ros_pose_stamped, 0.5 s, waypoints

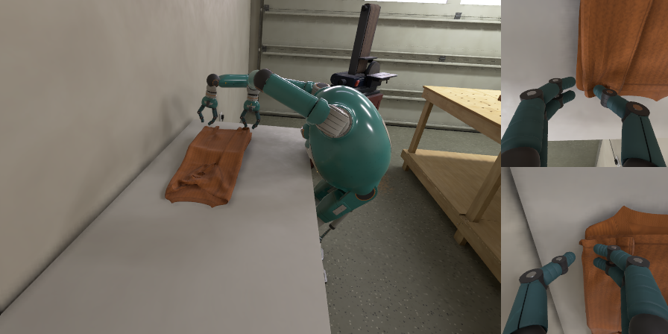R 717 -144 91, 20 0 -98, -98 1 -20, 26, tips 0 -22 146, 12 21 146, -12 21 147. L 464 -145 87, 6 1 -100, 100 -1 6, 26, tips 0 22 145, 12 -21 147, -12 -21 146. Base. Camera 285 1285 622, 10 -87 -49, -99 -14 4
right_pose: {position: {x: 0.7172, y: -0.1437, z: 0.0906}, orientation: {x: -0.701, y: 0.706, z: -0.073, w: 0.071}}
right_gripper: {position: 0.0263}
right_thumb: {thumb_x: 0.0000, thumb_y: -0.0224, thumb_z: 0.1456}
right_index: {index_x: 0.0115, index_y: 0.0213, index_z: 0.1463}
right_middle: {middle_x: -0.0115, middle_y: 0.0208, middle_z: 0.1466}
left_pose: {position: {x: 0.4643, y: -0.1454, z: 0.0869}, orientation: {x: 0.709, y: 0.705, z: 0.021, w: 0.018}}
left_gripper: {position: 0.0262}
left_thumb: {thumb_x: 0.0000, thumb_y: 0.0221, thumb_z: 0.1455}
left_index: {index_x: 0.0115, index_y: -0.0210, index_z: 0.1466}
left_middle: {middle_x: -0.0115, middle_y: -0.0214, middle_z: 0.1465}
base: {forward: 0.0000, left: 0.0000, turn_left: 0.000}

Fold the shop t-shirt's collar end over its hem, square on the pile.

right_pose: {position: {x: 0.7104, y: -0.1005, z: 0.1509}, orientation: {x: -0.862, y: 0.482, z: -0.140, w: 0.070}}
right_gripper: {position: 0.0267}
right_thumb: {thumb_x: 0.0000, thumb_y: -0.0226, thumb_z: 0.1458}
right_index: {index_x: 0.0115, index_y: 0.0222, index_z: 0.1464}
right_middle: {middle_x: -0.0115, middle_y: 0.0206, middle_z: 0.1466}
left_pose: {position: {x: 0.4673, y: -0.0974, z: 0.1497}, orientation: {x: 0.875, y: 0.479, z: 0.058, w: 0.025}}
left_gripper: {position: 0.0264}
left_thumb: {thumb_x: 0.0000, thumb_y: 0.0223, thumb_z: 0.1454}
left_index: {index_x: 0.0115, index_y: -0.0216, index_z: 0.1465}
left_middle: {middle_x: -0.0115, middle_y: -0.0218, middle_z: 0.1463}
base: {forward: 0.0000, left: -0.0001, turn_left: 0.000}
